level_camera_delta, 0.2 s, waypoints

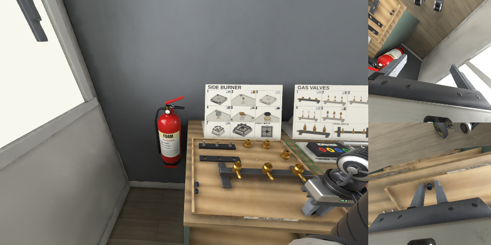R 392 437 196, 0 100 0, -100 0 5, 25. L -287 -13 226, 0 100 0, -88 0 -48, 110. Base. Head -29 32. Camera 464, 0 52 85, 100 0 0

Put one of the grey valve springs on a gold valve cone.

R500500500500500500484 L500500500 B500500500
